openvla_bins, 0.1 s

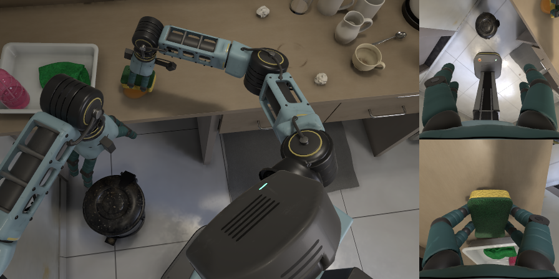R -211 -190 1093, -27 32 91, -18 91 -37, 48, tips 19 -32 131, 19 33 131, -19 33 131, -19 -32 131. L -216 27 733, -6 37 93, 60 -73 33, 112, tips 19 66 131, 19 -66 131, -19 -66 131, -19 66 131. Camera 1847, 6 -37 -93

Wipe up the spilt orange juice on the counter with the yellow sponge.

127 131 131 128 128 127 76 128 128 128 128 128 128 128 128 128 128 128 128 128 128 128 128 128 128 255 128 128 128 128 128 128 128 128 128 128 128 128
